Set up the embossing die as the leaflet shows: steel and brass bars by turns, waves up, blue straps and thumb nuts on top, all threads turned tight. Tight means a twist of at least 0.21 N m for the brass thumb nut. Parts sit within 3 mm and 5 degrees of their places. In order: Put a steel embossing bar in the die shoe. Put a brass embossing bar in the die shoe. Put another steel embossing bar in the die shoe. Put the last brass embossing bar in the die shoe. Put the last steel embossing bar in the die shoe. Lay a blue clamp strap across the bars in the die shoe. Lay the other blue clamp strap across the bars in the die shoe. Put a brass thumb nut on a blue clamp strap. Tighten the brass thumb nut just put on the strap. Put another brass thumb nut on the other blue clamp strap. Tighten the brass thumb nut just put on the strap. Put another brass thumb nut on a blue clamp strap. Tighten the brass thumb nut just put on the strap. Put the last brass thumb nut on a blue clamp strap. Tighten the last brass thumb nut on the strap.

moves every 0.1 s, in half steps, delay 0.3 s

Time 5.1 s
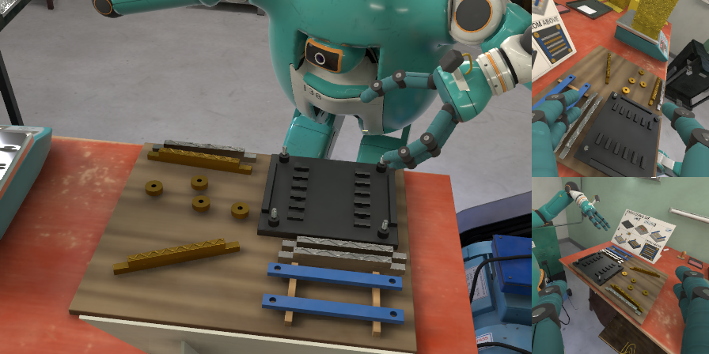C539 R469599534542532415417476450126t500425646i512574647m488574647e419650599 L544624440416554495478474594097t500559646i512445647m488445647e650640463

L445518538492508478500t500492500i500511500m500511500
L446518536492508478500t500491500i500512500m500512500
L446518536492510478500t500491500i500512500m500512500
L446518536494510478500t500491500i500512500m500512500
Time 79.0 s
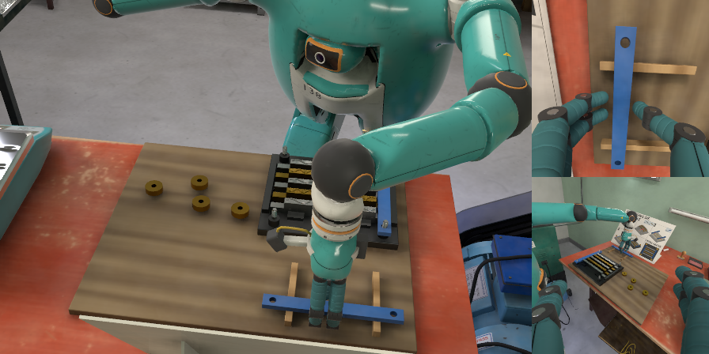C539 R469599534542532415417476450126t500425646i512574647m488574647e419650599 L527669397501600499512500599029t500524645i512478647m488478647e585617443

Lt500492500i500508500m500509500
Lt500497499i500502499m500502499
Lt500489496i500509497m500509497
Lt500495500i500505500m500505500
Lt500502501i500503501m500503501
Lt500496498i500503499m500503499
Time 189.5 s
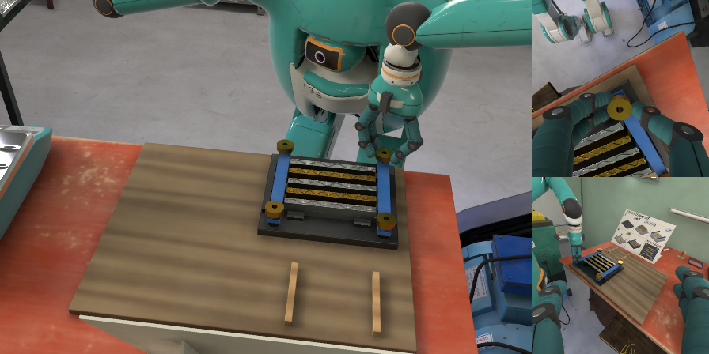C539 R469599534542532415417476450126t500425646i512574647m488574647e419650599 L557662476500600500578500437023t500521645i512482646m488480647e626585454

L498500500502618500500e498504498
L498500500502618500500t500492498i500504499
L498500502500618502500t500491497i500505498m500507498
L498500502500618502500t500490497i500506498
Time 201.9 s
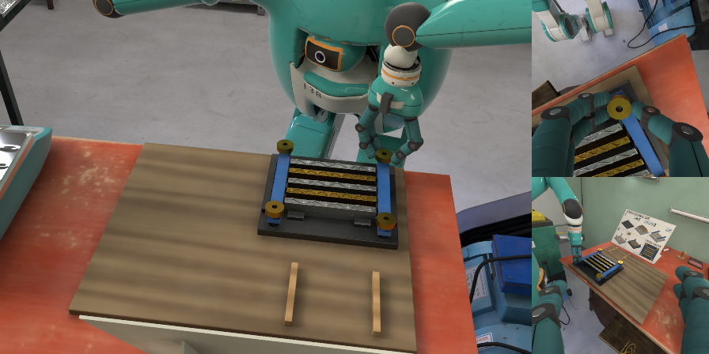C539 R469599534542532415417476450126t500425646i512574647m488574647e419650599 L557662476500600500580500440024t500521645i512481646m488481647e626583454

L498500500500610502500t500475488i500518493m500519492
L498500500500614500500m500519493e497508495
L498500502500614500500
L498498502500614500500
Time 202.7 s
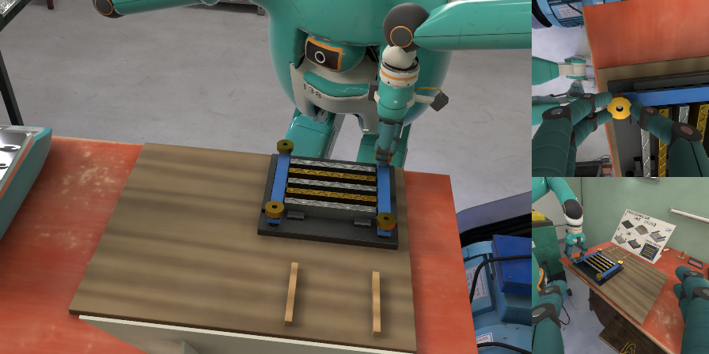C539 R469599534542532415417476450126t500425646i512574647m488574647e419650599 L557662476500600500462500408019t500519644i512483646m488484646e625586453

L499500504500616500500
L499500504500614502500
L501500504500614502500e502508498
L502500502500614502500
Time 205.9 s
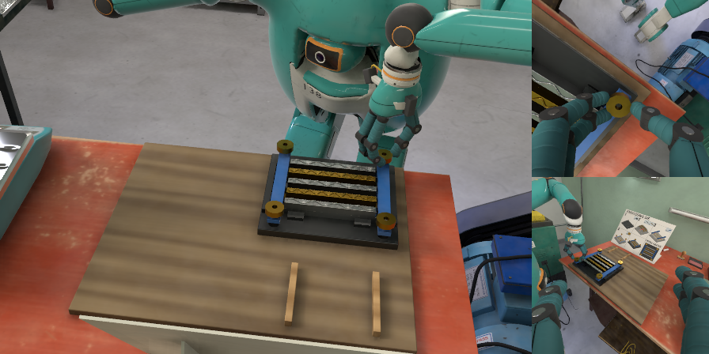C539 R469599534542532415417476450126t500425646i512574647m488574647e419650599 L557663476500600500589500545023t500521644i512478646m488482646e627596450

L499446504t500499500m500501499
L500428500t500502500i500499500m500496500
L498416498t500511500i500490500m500486500
L498412498t500517501i500484500m500481501e505460517
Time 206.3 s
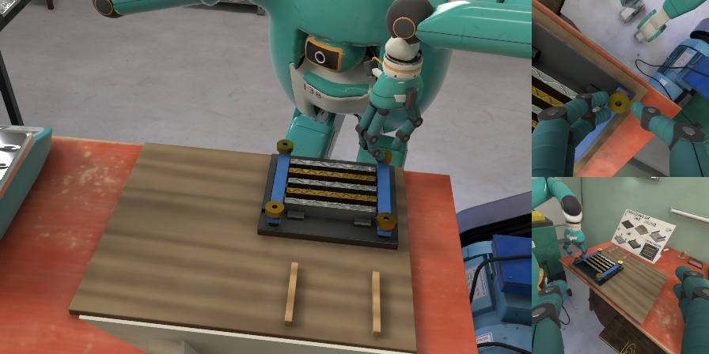C539 R469599534542532415417476450126t500425646i512574647m488574647e419650599 L557658476500600500590500544024t500521644i512478646m488482646e627594451

L500424500t500515501e503462517
L500440500
L500464500
L500488500
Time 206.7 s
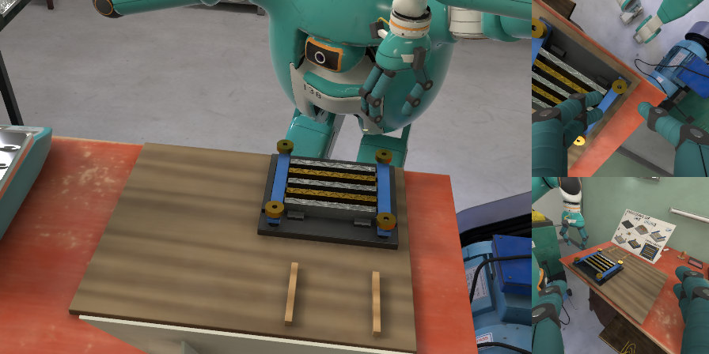C539 R469599534542532415417476450126t500425646i512574647m488574647e419650599 L557640476500600499590501544048t500533645i512468646m488468647e629587454

L498498498
hold
L500500500
hold
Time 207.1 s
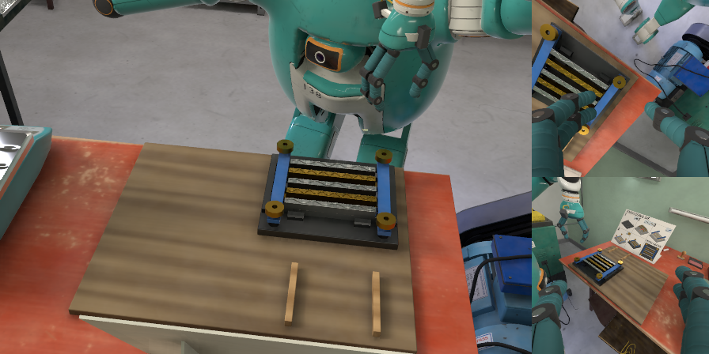C539 R469599534542532415417476450126t500425646i512574647m488574647e419650599 L557633476500600500590500544059t500538645i512463646m488463647e629583456

hold
hold
hold
hold
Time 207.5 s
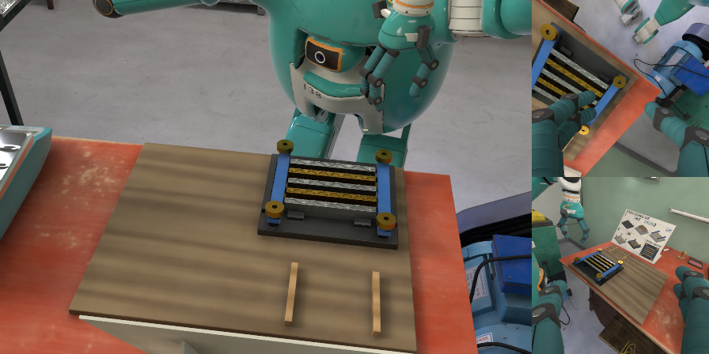C539 R469599534542532415417476450126t500425646i512574647m488574647e419650599 L557633476500600500590500544059t500538645i512463646m488463647e628583456

hold
hold
hold
hold
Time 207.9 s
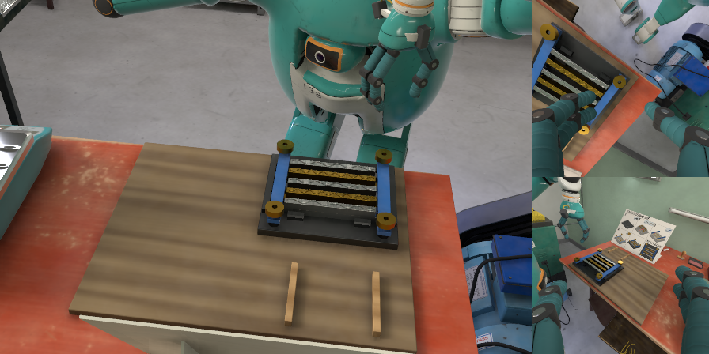C539 R469599534542532415417476450126t500425646i512574647m488574647e419650599 L557633476500600500590500544059t500538645i512463646m488463647e628583456

done
